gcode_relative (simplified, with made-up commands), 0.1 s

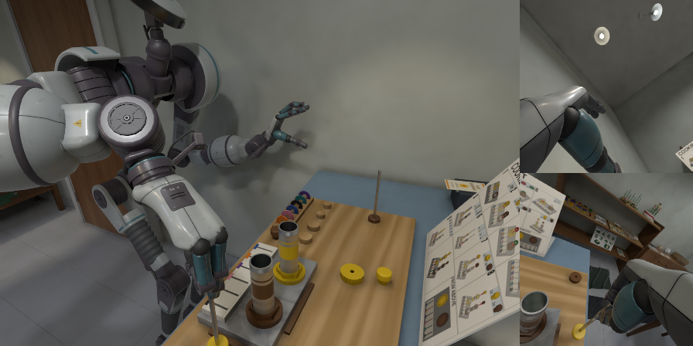R 627 -445 220, 5 -3 -100, 92 -39 6, 0, tips 22 47 153, 25 70 155, 9 54 86. L 477 313 249, 100 -1 -2, -2 9 -100, 119, tips 21 14 152, 30 -130 154, 6 -130 154. Base. Camera 876 -690 543, -47 79 -40, 87 49 -5

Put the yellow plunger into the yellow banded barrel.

T1 G91 G1 X0.4 Y6.4 Z22.8 A0.1 B0.2 C3.9 S0.4
